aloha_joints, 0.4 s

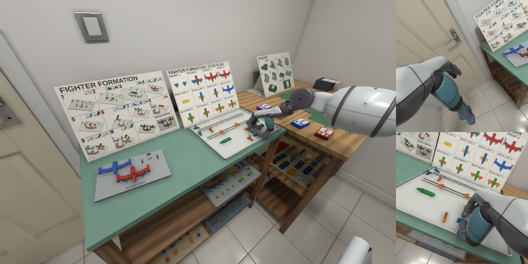R joints 141 102 -111 105 98 -48 2, 585 -617 4, -2 24 -97, 100 2 -2, 4, tips 24 41 133, 27 76 135, 9 54 93. L joints 119 86 -53 137 83 -87 51, 540 346 244, 0 0 -100, -100 0 0, 119, tips 22 14 152, 30 -130 154, 6 -130 154. Torso joints 283. Base. Head -34 36. Camera 249 -48 448, 68 -45 -58, -55 -83 0
[2.077, 1.496, -0.933, 2.399, 1.441, -1.522, 0.889, 1.00, 0.022, 0.014, 0.152, 0.030, -0.130, 0.154, 0.006, -0.130, 0.154, 2.468, 1.786, -1.942, 1.836, 1.715, -0.846, 0.032, 0.04, 0.024, 0.041, 0.133, 0.027, 0.076, 0.135, 0.009, 0.054, 0.093, 0.283, 0.000, 0.000, 0.000, -0.587, 0.623]

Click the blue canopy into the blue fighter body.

[2.077, 1.494, -0.933, 2.398, 1.440, -1.524, 0.890, 1.00, 0.022, 0.014, 0.152, 0.030, -0.130, 0.154, 0.006, -0.130, 0.154, 2.466, 1.788, -1.946, 1.837, 1.713, -0.837, 0.031, 0.00, 0.024, 0.045, 0.132, 0.027, 0.071, 0.135, 0.009, 0.054, 0.090, 0.283, 0.000, 0.000, 0.000, -0.585, 0.624]
